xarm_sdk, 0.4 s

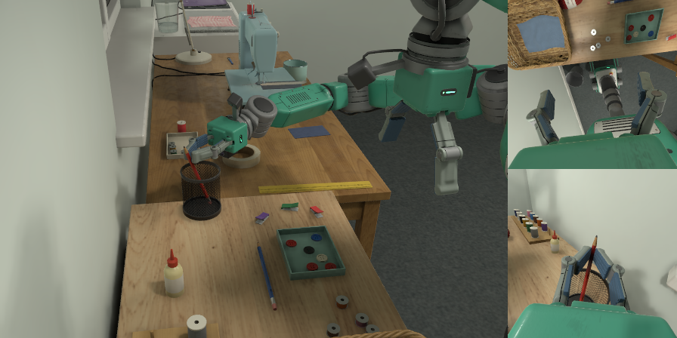R 698 -308 1002, 77 64 -3, 64 -77 0, 7. L 468 76 1164, 0 0 -100, 0 -100 0, 116. Base. Camera 790 543 1458, -21 -84 -50, -97 24 2
right.set_servo_cartesian([698.5, -307.8, 1002.2, -171.8, -88.4, 31.6])
right.set_gripper_position(51)
left.set_servo_cartesian([467.7, 76.4, 1163.6, -179.9, 0.1, 0.0])
left.set_gripper_position(850)
base.move(0.0, 0.0, 0.0)

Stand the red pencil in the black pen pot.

right.set_servo_cartesian([698.5, -307.6, 1002.4, -173.9, -88.4, 33.8])
right.set_gripper_position(216)
base.move(0.0, 0.2, 0.0)
